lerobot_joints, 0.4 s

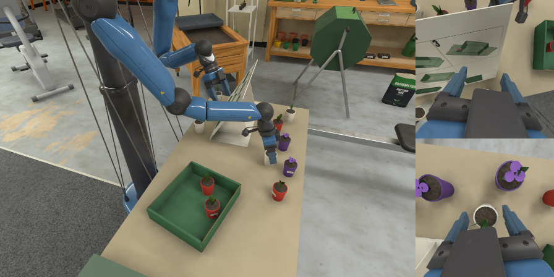R joints -23 25 61 -1 -69 6, 610 14 859, 26 8 -96, 30 -95 0, 78. L joints -20 -27 145 -1 -90 -1, 343 140 1020, 43 -16 -89, -34 -94 0, 78. Torso joints 781. Base. Camera 621 -751 1573, -28 70 -65, 94 35 -3
{"right_j1.pos": -23.1, "right_j2.pos": 25.4, "right_j3.pos": 60.6, "right_j4.pos": -1.2, "right_j5.pos": -69.3, "right_j6.pos": 5.7, "right_grip.pos": 83, "left_j1.pos": -19.9, "left_j2.pos": -27.2, "left_j3.pos": 144.5, "left_j4.pos": -0.6, "left_j5.pos": -89.7, "left_j6.pos": -0.6, "left_grip.pos": 83, "t1.pos": 781.2, "forward.pos": 0.0, "left.pos": 0.0, "turn_left.pos": 0.0}

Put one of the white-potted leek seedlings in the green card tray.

{"right_j1.pos": -23.1, "right_j2.pos": 25.4, "right_j3.pos": 60.4, "right_j4.pos": -1.3, "right_j5.pos": -69.2, "right_j6.pos": 5.7, "right_grip.pos": 52, "left_j1.pos": -19.9, "left_j2.pos": -27.2, "left_j3.pos": 144.5, "left_j4.pos": -0.7, "left_j5.pos": -89.7, "left_j6.pos": -0.6, "left_grip.pos": 83, "t1.pos": 781.2, "forward.pos": 0.0, "left.pos": 0.1, "turn_left.pos": 0.0}
